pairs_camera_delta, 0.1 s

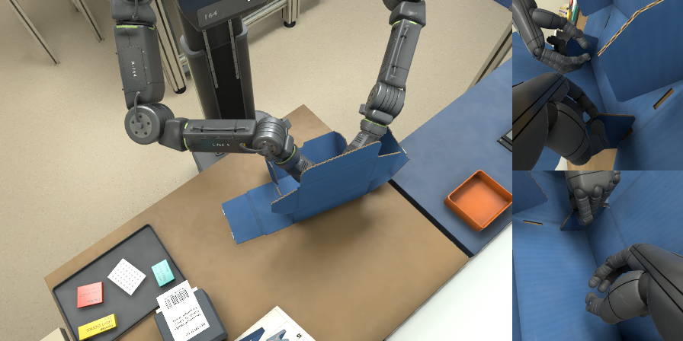R 134 31 980, 7 47 88, 91 34 -25, 8, tips 14 37 101, 19 57 104, 5 59 102, -8 34 52, -18 33 47. L 265 7 993, 24 81 53, 87 -42 25, 0, tips 14 -36 89, 15 -47 92, 6 -37 53, -9 -36 47, -18 -35 43. Base. Camera 938, -6 -47 -88

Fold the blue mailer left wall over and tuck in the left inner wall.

R: position x=-9 y=-25 z=-42 rotation rx=-1.2 ry=-0.8 rz=-3.5 grip=-2 thumb thumb_x=-2 thumb_y=-20 thumb_z=+4 index index_x=+1 index_y=+5 index_z=+1 middle middle_x=+0 middle_y=+3 middle_z=+3 ring ring_x=+0 ring_y=+0 ring_z=+2 little little_x=+0 little_y=+0 little_z=+1 | L: position x=+1 y=+1 z=+3 rotation rx=+0.2 ry=+0.1 rz=-0.1 thumb thumb_x=+5 thumb_y=-17 thumb_z=-11 index index_x=+5 index_y=+18 index_z=-14 middle middle_x=+0 middle_y=+0 middle_z=+0 ring ring_x=+0 ring_y=+1 ring_z=+1 little little_x=+0 little_y=+0 little_z=+0 | base forward=+0 left=+0 turn_left=+0.0
